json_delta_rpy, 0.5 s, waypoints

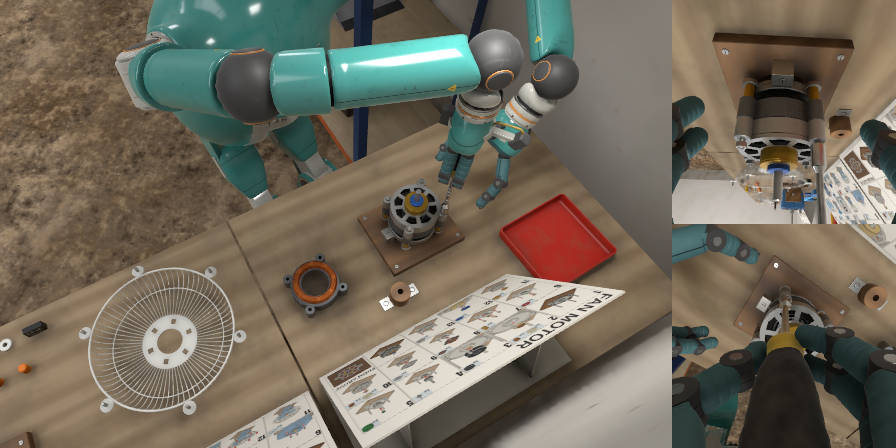R 552 38 247, 0 0 -100, 40 -92 0, 15, tips 0 -17 145, 12 15 145, -12 16 146. L 533 112 125, -12 -56 -82, 97 -23 1, 105, tips 0 61 146, 12 -60 147, -12 -61 147. Base. Camera 777 -405 930, -37 29 -88, 66 75 -3

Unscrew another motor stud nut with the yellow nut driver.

{"right": {"position": {"x": 1.3, "y": -2.1, "z": 0.1}, "rotation": {"roll": -0.4, "pitch": -0.4, "yaw": 67.1}, "grip": 0.00, "thumb": {"thumb_x": 0.0, "thumb_y": 22.3, "thumb_z": -10.2}, "index": {"index_x": 0.0, "index_y": -18.1, "index_z": -8.0}, "middle": {"middle_x": 0.0, "middle_y": -18.1, "middle_z": -8.0}}, "left": {"position": {"x": 0.2, "y": -0.3, "z": 0.5}, "grip": 0.84, "thumb": {"thumb_x": 0.0, "thumb_y": 0.8, "thumb_z": 0.1}, "index": {"index_x": 0.0, "index_y": -0.1, "index_z": -0.2}, "middle": {"middle_x": 0.0, "middle_y": -0.2, "middle_z": 0.3}}, "base": {"forward": -0.2, "left": 0.0, "turn_left": 0.0}}
